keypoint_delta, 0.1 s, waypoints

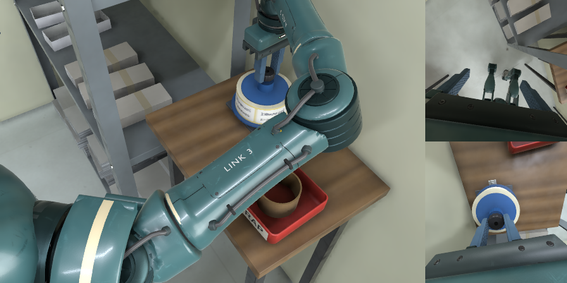R 122 592 659, 0 100 0, -80 0 -60, 32. L -428 444 598, 0 100 0, 99 0 -15, 110. Base. Camera 712, 1 78 62, 100 -1 0

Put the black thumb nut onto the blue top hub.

R499501499519500469481500532 L500500500 B501500500
